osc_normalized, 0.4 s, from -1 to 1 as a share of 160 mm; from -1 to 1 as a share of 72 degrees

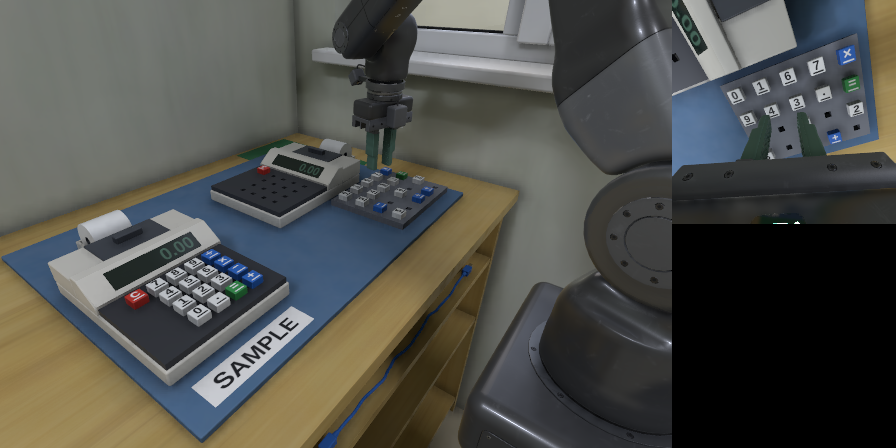R 505 -223 92, 0 0 -100, -22 -98 0, 30. Base. Camera 113 409 377, 54 -68 -50, -78 -62 1

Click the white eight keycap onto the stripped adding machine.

[-0.219, -0.113, -0.194, 0.004, -0.003, 0.176, 0.46, 0.000, 0.000, 0.000]
